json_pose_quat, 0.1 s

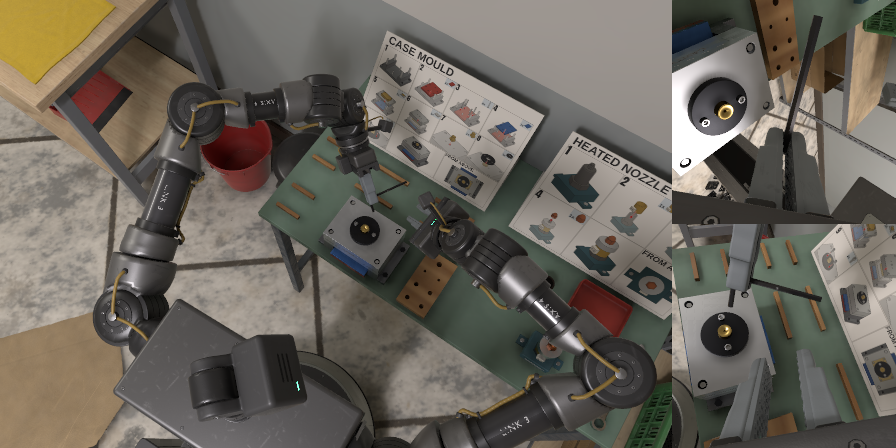R 538 -81 266, 35 57 -74, 94 -19 30, 22. L 541 30 229, -41 -58 -71, -41 -58 71, 5. Base. Camera 82 -179 1347, 30 20 -93, 51 -86 -2
{"right": {"position": [0.538, -0.081, 0.266], "rotation": [0.098, -0.690, -0.628, -0.344], "gripper": 0.022}, "left": {"position": [0.541, 0.030, 0.229], "rotation": [0.365, 0.881, -0.278, -0.115], "gripper": 0.005}, "base": [0.000, 0.000, 0.000]}

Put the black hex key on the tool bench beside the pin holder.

{"right": {"position": [0.546, -0.066, 0.262], "rotation": [0.044, -0.603, -0.710, -0.360]}, "left": {"rotation": [0.364, 0.881, -0.278, -0.115]}}
